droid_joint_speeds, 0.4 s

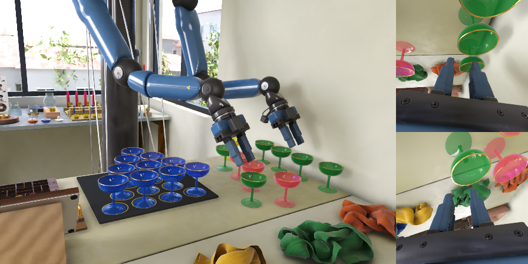R joints -27 29 62 -11 -56 37, 678 54 792, 58 13 -80, 5 98 19, 28. L joints 16 11 88 6 -64 -28, 621 350 791, 59 7 -80, 13 97 19, 28. Torso joints 638. Base. Camera 1281 -541 1070, -79 56 -24, 57 82 4

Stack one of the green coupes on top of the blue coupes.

[0.00, 0.03, -0.10, -0.01, 0.07, 0.01, 0.70, 0.00, 0.00, 0.00, -0.01, 0.00, -0.01, 0.70, 0.000, 0.000, 0.000, 0.000]
